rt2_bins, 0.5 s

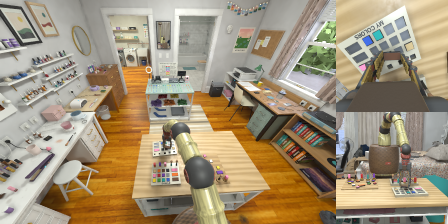R 763 -7 66, -1 -1 -100, -51 -86 1, 55. Base. Camera 67 170 1092, 76 -20 -62, -25 -97 0

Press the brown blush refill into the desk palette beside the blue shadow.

0 183 193 125 129 129 186 166 128 128 128
